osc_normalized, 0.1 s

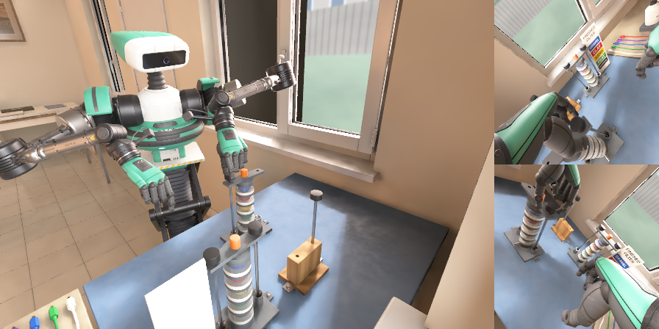R 453 -73 215, 1 -1 -100, 76 64 1, 49, tips 15 3 124, 15 90 125, 6 44 75, -10 40 66, -22 39 59. L 448 135 253, -1 -3 -100, -100 -2 2, 25, tips 15 -19 124, 15 -74 125, 6 -43 74, -10 -40 66, -22 -39 59. Base. Camera 1095 -56 583, -85 33 -41, 38 92 -5

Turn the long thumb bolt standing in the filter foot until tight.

[0.000, 0.000, 0.000, 0.000, 0.000, 0.000, -0.01, 0.000, 0.000, 0.000, 0.000, 0.000, 0.000, 0.000, 0.000, 0.000, 0.000, 0.000, 0.000, 0.000, 0.000, 0.000, 0.003, -0.001, 0.002, 0.012, 0.008, 0.336, 0.48, 0.000, 0.000, 0.000, 0.000, 0.000, 0.000, 0.000, 0.000, 0.000, 0.000, 0.000, 0.000, 0.000, 0.000, 0.000, 0.000, 0.000, 0.000]
